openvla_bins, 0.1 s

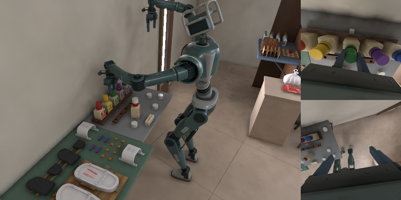R 9 -599 1738, -1 81 58, 42 -52 74, 110. L -281 -67 1536, -2 81 59, 51 -50 70, 33. Base. Camera 985, 1 -81 -58

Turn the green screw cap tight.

128 128 128 128 128 128 255 128 128 128 128 128 128 103 128 128 128
